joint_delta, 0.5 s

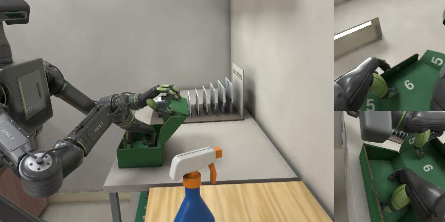R joints 56 33 -59 112 53 -74 22, 464 -44 836, 1 1 -100, 72 70 1, 72, tips 15 2 124, 23 89 125, 6 90 125, -10 41 65, -21 39 59. L joints 37 25 -47 110 -29 -34 66, 583 14 979, 83 -36 -42, -39 16 -91, 51, tips 15 -14 124, 23 -79 125, 5 -82 125, -10 -40 66, -21 -39 59. Torso joints 331. Base. Camera 606 -1010 1272, -4 96 -29, 100 3 -7

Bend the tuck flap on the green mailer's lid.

R488501491493494507496499t500502501i500500501m500500501r500500499l500500500 L501571503644574408464502t500501500i500498500m501501500r499500501l500500500 B500500500
